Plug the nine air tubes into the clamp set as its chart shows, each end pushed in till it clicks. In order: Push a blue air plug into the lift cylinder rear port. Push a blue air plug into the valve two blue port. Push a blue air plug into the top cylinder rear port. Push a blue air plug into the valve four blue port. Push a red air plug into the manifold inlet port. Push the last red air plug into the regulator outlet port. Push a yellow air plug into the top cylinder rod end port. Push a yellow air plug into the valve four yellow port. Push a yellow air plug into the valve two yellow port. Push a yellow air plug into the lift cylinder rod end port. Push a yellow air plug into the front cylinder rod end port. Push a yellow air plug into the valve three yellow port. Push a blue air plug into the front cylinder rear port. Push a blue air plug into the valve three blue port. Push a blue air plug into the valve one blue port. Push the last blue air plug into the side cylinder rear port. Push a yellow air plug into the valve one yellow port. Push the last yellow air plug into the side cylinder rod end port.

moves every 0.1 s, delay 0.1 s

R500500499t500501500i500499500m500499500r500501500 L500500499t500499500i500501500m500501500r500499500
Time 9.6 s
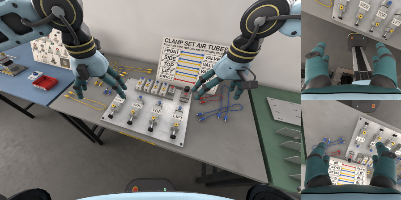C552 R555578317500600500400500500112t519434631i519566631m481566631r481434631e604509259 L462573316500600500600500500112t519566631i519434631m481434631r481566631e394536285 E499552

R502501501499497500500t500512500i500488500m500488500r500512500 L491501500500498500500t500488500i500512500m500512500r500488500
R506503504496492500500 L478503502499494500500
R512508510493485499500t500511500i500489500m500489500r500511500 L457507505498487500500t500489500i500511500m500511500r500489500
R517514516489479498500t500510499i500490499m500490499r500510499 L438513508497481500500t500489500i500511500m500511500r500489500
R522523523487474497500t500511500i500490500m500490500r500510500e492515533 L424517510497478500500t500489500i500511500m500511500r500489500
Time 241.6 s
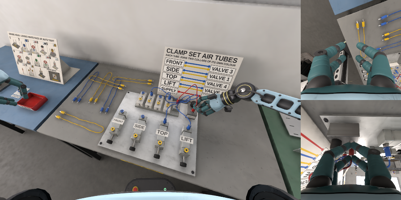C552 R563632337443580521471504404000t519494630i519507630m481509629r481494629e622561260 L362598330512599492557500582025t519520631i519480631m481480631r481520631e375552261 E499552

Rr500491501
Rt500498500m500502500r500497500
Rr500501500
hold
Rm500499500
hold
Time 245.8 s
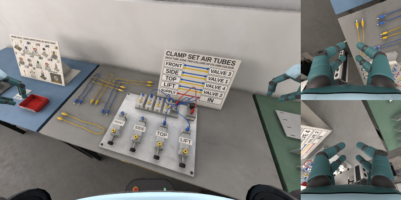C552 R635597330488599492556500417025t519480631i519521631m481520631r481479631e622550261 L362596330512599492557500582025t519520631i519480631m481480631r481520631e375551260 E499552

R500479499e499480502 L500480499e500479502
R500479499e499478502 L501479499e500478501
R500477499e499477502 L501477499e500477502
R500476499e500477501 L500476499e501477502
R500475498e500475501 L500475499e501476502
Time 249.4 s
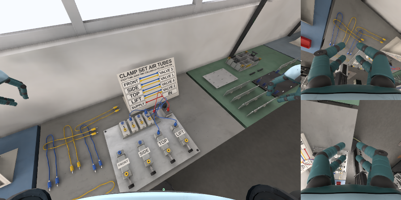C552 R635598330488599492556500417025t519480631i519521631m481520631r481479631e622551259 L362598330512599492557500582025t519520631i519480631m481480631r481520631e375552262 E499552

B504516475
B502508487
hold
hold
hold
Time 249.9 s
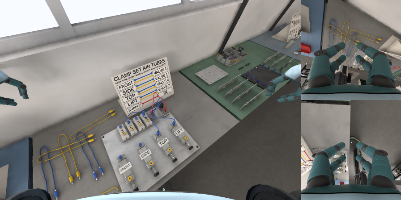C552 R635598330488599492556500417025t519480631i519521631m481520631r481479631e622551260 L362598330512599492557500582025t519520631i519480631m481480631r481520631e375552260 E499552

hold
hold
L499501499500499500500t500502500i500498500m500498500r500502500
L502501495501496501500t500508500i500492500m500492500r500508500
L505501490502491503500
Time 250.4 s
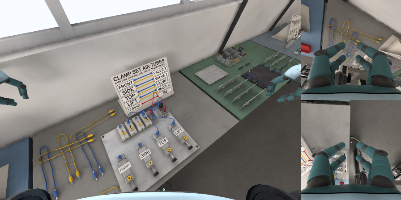C552 R635598330488599492556500417025t519480631i519521631m481520631r481479631e622551261 L362598330512599492556500583025t519521631i519479631m481479631r481521631e375552260 E499552

L507502485503483506500
L507503482504476509500t500502500
L508505481504472510500
L508506481504471511500
L510507481503471511500
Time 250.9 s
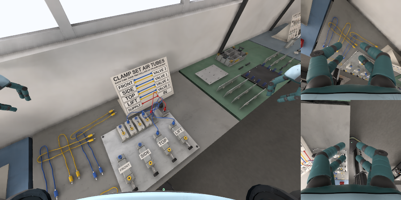C552 R635598330488599492556500417025t519480631i519521631m481520631r481479631e622551261 L364599325503600498535500594040t519528631i519472631m481472631r481528631e372553250 E499552

L511509480501470511500
L513511478500470511500
L515513476499470512500
L516515475498470512500
L517517474497469512500
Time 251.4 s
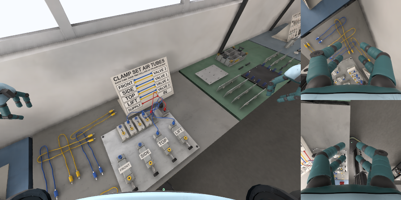C552 R635598330488599492556500417025t519480631i519521631m481520631r481479631e622551261 L368603317487599499493500600040t519528631i519472631m481472631r481528631e371554241 E499552

L518519474496469511500
L519521473495469511500
L520523473494469510500
L520525473493469510500
L520526473492470509500
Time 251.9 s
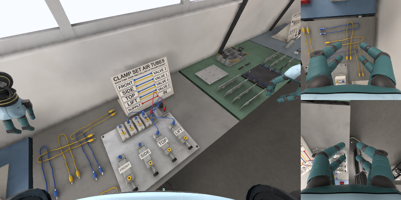C552 R635598330488599492556500417025t519480631i519521631m481520631r481479631e622551261 L376612305472595483447500585040t519528631i519472631m481472631r481528631e371555241 E499552

L520527474491470509500
L520528474491471507500
L520529475490471507500
L519530475490470506500
L519531476489470505500
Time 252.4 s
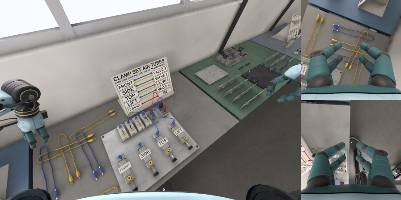C552 R635598330488599492556500417025t519480631i519521631m481520631r481479631e622551261 L384623295473588462419500558040t519528631i519472631m481472631r481528631e371557246 E499552

L518531477489469504500
L518531478488469503500
L516531479488469502500e504507518
L515532481488470501500
L514531483488470500500
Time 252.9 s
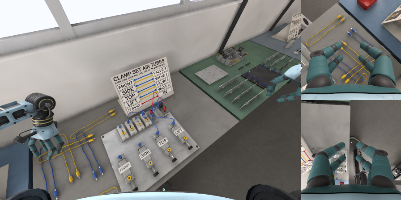C552 R635598330488599492556500417025t519480631i519521631m481520631r481479631e622551261 L392636285489578439402500518040t519528631i519472631m481472631r481528631e373561253 E499552

L512530484488469499500
L511529485489469498500
L509528486489469497500
L508528488489470496500
L507529489490470496500
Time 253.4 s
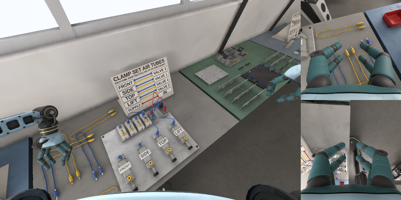C552 R635598330488599492556500417025t519480631i519521631m481520631r481479631e622551261 L398649278523565427405500470040t519528631i519472631m481472631r481528631e375566259 E499552

L506532490491474496500
L506535490493478496500
L504535492496486497500
L503531494
L501521496
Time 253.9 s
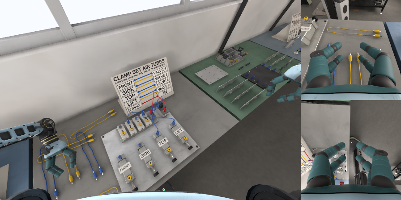C552 R635598330488599492556500417025t519480631i519521631m481520631r481479631e622551261 L401663274550554432419500441040t519528631i519472631m481472631r481528631e379575263 E499552

hold
L500503499
hold
hold
hold
hold
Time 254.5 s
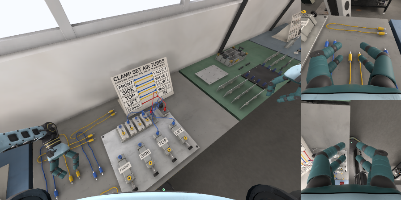C552 R635598330488599492556500417025t519480631i519521631m481520631r481479631e622551261 L401667274550554433420500440040t519528631i519472631m481472631r481528631e380577264 E499552

L498500499
hold
hold
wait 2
L500504500499500499500t500489500i500511500m500511500r500489500
L500507500t500492499i500511498m500511498r500489498
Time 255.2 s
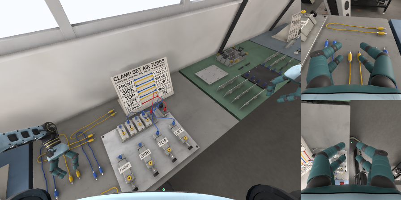C552 R635598330488599492556500417025t519480631i519521631m481520631r481479631e622551261 L401667274550554432420500440040t519528631i519472631m481472631r481528631e380577264 E499552

L500510500498501498500t500496500i500504500m500504500r500497500
L500511500498501498500t500496500i500504500m500504500r500496500
L500511500497501498500t500495499i500507499m500507499r500493499
L500512500497501498500t500483494i500525490m500525490r500475490
L500517499t500497499i500504499m500504499r500496499
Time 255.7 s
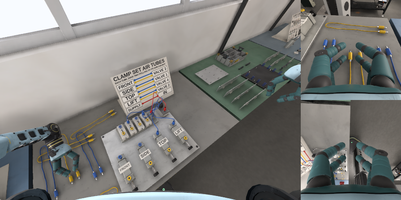C552 R635598330488599492556500417025t519480631i519521631m481520631r481479631e622551261 L401672274551550430419500441012t519515629i519487629m481487629r481514629e385583268 E499552

L500521498t500489496i500515494m500515494r500485494
L500522499t500507504i500489505m500490505r500510505
L500519499t500506503m500491504
L500514499
L500508499
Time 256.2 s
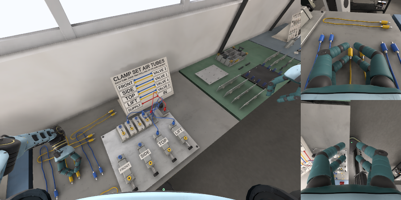C552 R635598330488599492556500417025t519480631i519521631m481520631r481479631e622551261 L401680274551548429419500441014t519516631i519486630m481485630r481515631e392592271 E499552

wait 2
Lm500498501r500502500
L499502499m500497501
hold
L499502499m500496501
Lt500495500i500505500m500503501r500497501
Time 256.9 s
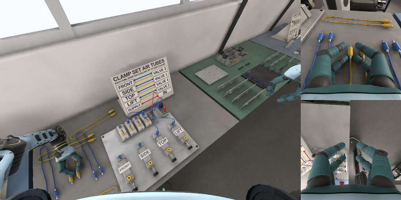C552 R635599330488599492556500417025t519480631i519521631m481520631r481479631e621551261 L401680274551549429419500441017t519517631i519483631m481485631r481516631e393593271 E499552

Lm500504501
Lt500495500r500496501
Lt500495500i500505500m500506500r500494500
Lt500495500i500505500m500507499r500493499
Lt500495500i500505500m500507499r500492499
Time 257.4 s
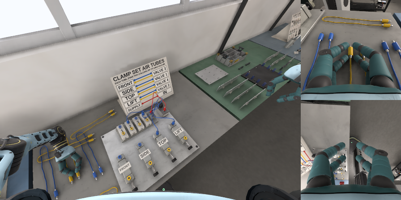C552 R635599330488599492556500417025t519480631i519521631m481520631r481479631e621551261 L400680275551549429419500441005t519510631i519489631m481486632r481515632e393593271 E499552

Lt500495500i500505500m500507499r500492499
Li500505500m500507499r500493499
Lt500494500i500505500m500507499r500494500
Lt500494500i500506500m500508499r500495500
L498500497t500494499i500507499r500494500
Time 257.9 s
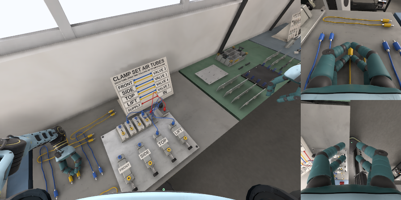C552 R635599330488599492556500417025t519480631i519521631m481520631r481479631e621551261 L401680275551549429419500441000t519505632i519493632m481489632r481507632e393593271 E499552

L498496497m500509498r500494499
L498488497m500510498
L499479498t500493497i500510496m500510496r500492497
L500477498t500489495i500516492m500516493r500486493
L501484499t500484492i500523488m500522488r500479488
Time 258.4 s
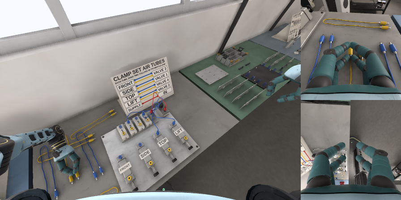C552 R635598330488599492556500417025t519480631i519521631m481520631r481479631e622551261 L401675274551549429419500442000t519504633i519493633m481490634r481506633e388586269 E499552

Lt500483491i500526486m500525486r500476486
hold
Li500525486
Lt500487493i500520489m500518490r500483491
Lt500491496i500514494m500512495r500489495
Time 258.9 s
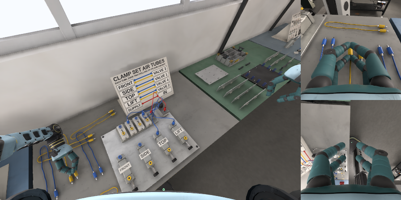C552 R635598330488599492556500417025t519480631i519521631m481520631r481479631e622551261 L401673274551549429419500441000t519503632i519493633m481492633r481505632e386585269 E499552

hold
hold
Li500515493m500513494
hold
hold
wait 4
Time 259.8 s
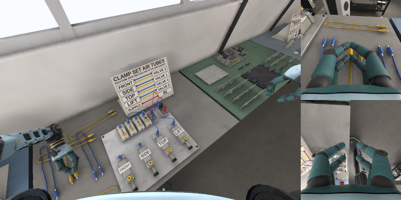C552 R635598330488599492556500417025t519480631i519521631m481520631r481479631e622551261 L401673274551549429419500441000t519504633i519493633m481491633r481505632e386585269 E499552

hold
hold
hold
hold
hold
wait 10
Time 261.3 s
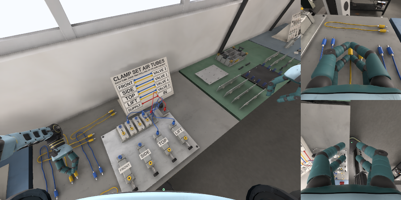C552 R635598330488599492556500417025t519480631i519521631m481520631r481479631e622551261 L401673274551549429419500441000t519504633i519493633m481491633r481505632e386585269 E499552

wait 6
L500509499
L500518499
L500522499
L500518499m500512494
L500511499t500496497i500509495m500508496r500495496
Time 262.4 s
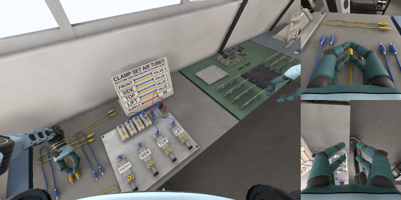C552 R635598330488599492556500417025t519480631i519521631m481520631r481479631e622551261 L401677274551549429419500441000t519504633i519493633m481491633r481505632e390590270 E499552

Lt500506498i500498497m500499497r500505498
Lt500512498i500491497m500493498r500512499
Lt500512499i500490499m500491499r500512500
Lm500490500r500512500
L499501500m500491500r500510500
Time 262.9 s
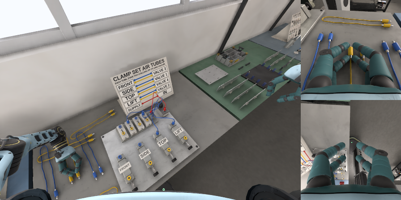C552 R635598330488599492556500417025t519480631i519521631m481520631r481479631e621551261 L401680274551549429419500441013t519515631i519486631m481487630r481513630e393593271 E499552

Lt500501500i500498500m500493501r500508501
L499500499m500494501r500507501
L499493499
L499485499m500496502
L499475499m500500501r500499501
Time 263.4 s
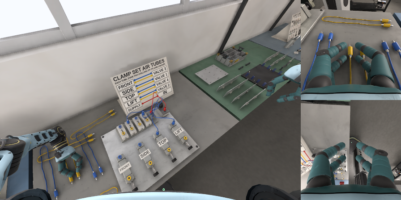C552 R635598330488599492556500417025t519480631i519521631m481520631r481479631e621551261 L401680274551549429419500441018t519517631i519483631m481480630r481521631e392592271 E499552

L500469499t500503500i500496500m500499500r500499500
L500470499m500501500e480472493
L500474499t500503500i500497500
L500484499
hold
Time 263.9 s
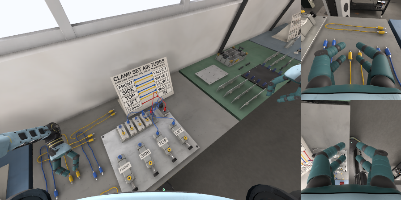C552 R635598330488599492556500417025t519480631i519521631m481520631r481479631e622551261 L401668274551550429419500442025t519520631i519480631m481479631r481521631e383579267 E499552

hold
hold
hold
hold
L501509497500499499500t500498500i500503499m500503499r500498500
L502519496t500494498i500510497m500510497r500491498
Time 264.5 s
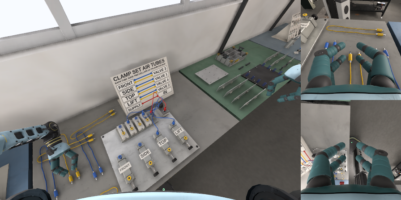C552 R635598330488599492556500417025t519480631i519521631m481520631r481479631e622551261 L401667274551549429419500441025t519521631i519480631m481480631r481521631e383579267 E499552

L502527496t500498499i500504499m500504499r500497499
L502528498t500494498i500510497m500510497r500491497
L500525499t500499500i500501500m500501500r500498500
L500520500t500495499i500507498m500508498r500492498
L500514499t500503502i500496502m500495502r500504502
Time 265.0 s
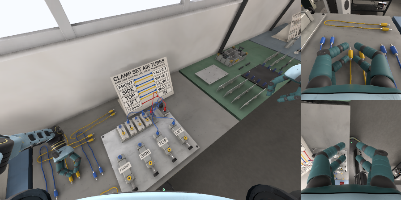C552 R635598330488599492556500417025t519480631i519521631m481520631r481479631e622551261 L401678273552548430420501441010t519515629i519488629m481488629r481513629e390590271 E499552

L500508499t500502502i500495502
L500504499
Lr500503501
L500501499500500500500m500497501
Lr500503501
